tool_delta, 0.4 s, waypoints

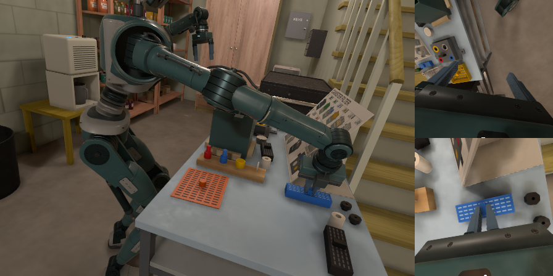R 366 389 619, 12 90 42, 96 0 -28, 11. L -5 117 1338, 19 98 -11, -66 21 72, 110. Base. Camera 433, 5 39 92, 99 -13 0

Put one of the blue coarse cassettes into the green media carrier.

R588471382500500500495 L500500500 B500500500
